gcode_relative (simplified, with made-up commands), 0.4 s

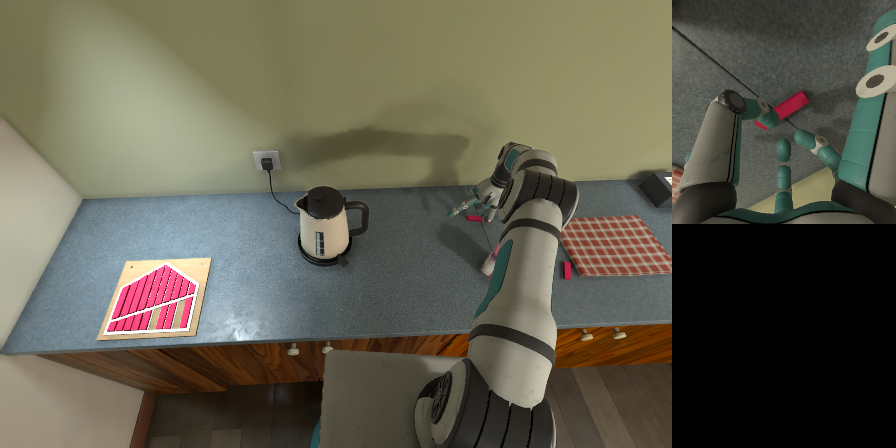R 721 -273 38, 0 0 -100, 100 -7 0, 27, tips 0 -22 133, 113 -36 129, 12 17 133, -13 17 133, -112 -37 129. Base. Camera 17 189 905, 58 3 -81, 6 -100 0

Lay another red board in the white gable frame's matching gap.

G91 G1 X0.1 Y-1.5 Z-0.6 A0.0 B0.0 C0.0 S26.6
M100 (base) 0.0 0.4 0.0
